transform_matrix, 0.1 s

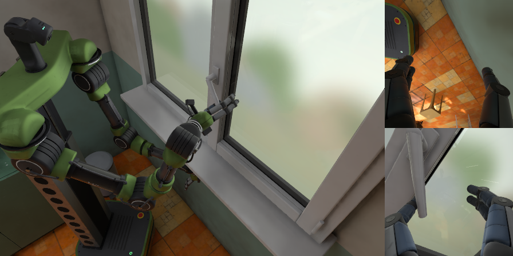R 674 -10 1524, 68 70 19, 43 -60 67, 86, tips 0 -61 144, 12 42 146, -12 42 147. L 582 94 802, 3 -2 -100, 99 12 2, 126, tips 0 75 145, 12 -74 147, -12 -74 147. Camera 632 -682 2081, -8 69 -72, 99 11 0
right matrix: -0.589 0.431 0.684 0.674 0.377 -0.602 0.704 -0.010 0.715 0.672 0.192 1.524; gripper: 0.086; thumb: 0.000 -0.061 0.144; index: 0.012 0.042 0.146; middle: -0.012 0.042 0.147
left matrix: -0.115 0.993 0.027 0.582 0.993 0.115 -0.024 0.094 -0.027 0.024 -0.999 0.802; gripper: 0.126; thumb: 0.000 0.075 0.145; index: 0.012 -0.074 0.147; middle: -0.012 -0.074 0.147

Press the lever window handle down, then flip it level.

right matrix: -0.706 0.302 0.641 0.686 0.459 -0.495 0.738 -0.022 0.540 0.815 0.211 1.562; gripper: 0.044; thumb: 0.000 -0.018 0.142; index: 0.012 0.043 0.146; middle: -0.012 0.043 0.147
left matrix: -0.115 0.993 0.027 0.582 0.993 0.116 -0.024 0.095 -0.027 0.024 -0.999 0.802
